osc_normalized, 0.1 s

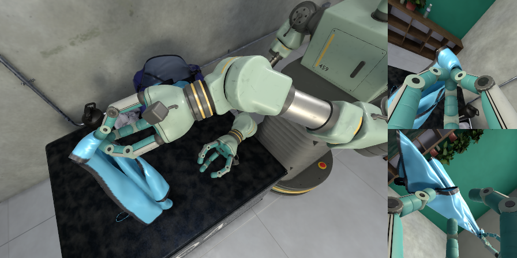R 652 -4 221, 96 27 5, -15 39 91, 55, tips 0 -36 147, 30 18 147, -31 17 147. L 829 -17 585, 94 -29 -18, 5 -41 91, 0, tips 0 5 147, 8 -7 146, -3 -4 148. Camera 766 204 834, -22 -50 -83, -85 52 -9

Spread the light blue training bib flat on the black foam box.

[-0.014, -0.025, 0.037, 0.057, -0.058, -0.009, 0.22, 0.000, 0.000, 0.000, 0.000, 0.000, 0.000, 0.000, 0.000, 0.000, -0.053, -0.026, 0.095, -0.149, 0.047, 0.014, 0.29, 0.000, 0.000, 0.000, 0.000, 0.000, 0.000, 0.000, 0.000, 0.000]
